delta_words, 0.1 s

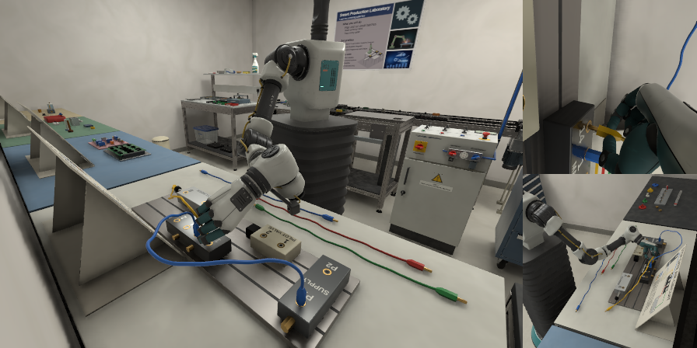R -125 314 428, -76 63 16, -21 -1 -98, 1, tips 16 35 107, 18 57 110, 6 45 63, -10 43 56, -22 42 51. Base. Camera 385, 0 38 92, 100 0 0

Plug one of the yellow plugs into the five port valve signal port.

R right 8 down 4 tipright 1 close 1t505519489i505480485m500500500r500500500l501500500 B500500500
